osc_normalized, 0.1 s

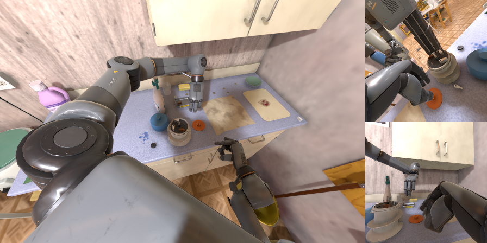R 404 18 139, 26 79 -55, 82 13 56, 0, tips 24 44 80, 23 47 124, 6 44 75, -13 40 67. L 544 222 147, 0 2 -100, 86 51 1, 22, tips 17 -28 124, 25 -66 124, 6 -66 125, -13 -40 66. Base. Head 30 54. Camera 114 37 646, 51 29 -81, 50 -87 0

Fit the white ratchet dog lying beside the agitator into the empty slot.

[0.000, 0.000, 0.000, 0.000, 0.000, 0.000, 1.00, 0.000, 0.000, 0.000, 0.000, 0.000, 0.000, 0.000, 0.000, 0.000, 0.000, 0.000, 0.000, -0.012, -0.008, 0.005, 0.001, -0.004, 0.300, 0.55, 0.000, 0.000, 0.000, 0.000, 0.000, 0.000, 0.000, 0.000, 0.000, 0.000, 0.000, 0.000, 0.000, 0.000, 0.000, 0.000, 0.000]
